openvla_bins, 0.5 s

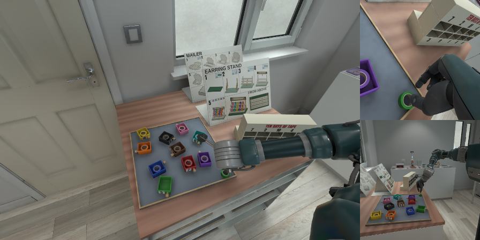R 193 182 626, 0 74 68, 71 -47 52, 5, tips 15 33 124, 16 61 125, 6 43 74, -10 40 66, -22 39 59. Base. Head -23 42. Camera 1430, 0 -74 -67

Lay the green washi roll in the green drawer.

128 141 141 127 128 128 0 128 132 128 128 123 128 128 128 128 128 128 128 128 128 128 128 128 128 128 128
